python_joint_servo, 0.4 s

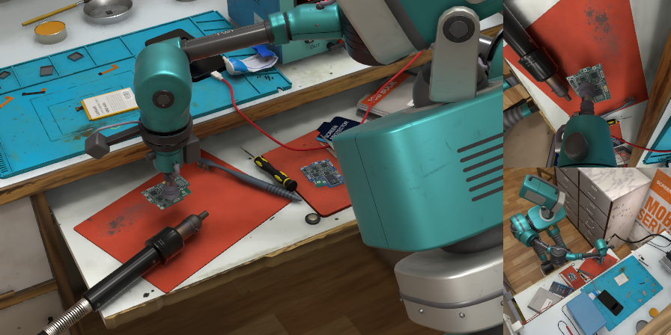R joints 126 -14 -101 55 -85 77 -25, 449 187 50, 7 5 -100, 99 7 8, 0. Torso joints 272. Camera -422 440 772, 73 -32 -61, -44 -89 -7
arm.servo_j([2.193, -0.250, -1.770, 0.964, -1.492, 1.343, -0.434])
arm.gripper.move(0.000)
torso.move(0.272)

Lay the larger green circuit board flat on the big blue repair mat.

arm.servo_j([2.362, -0.049, -1.705, 1.214, -1.543, 1.310, -0.206])
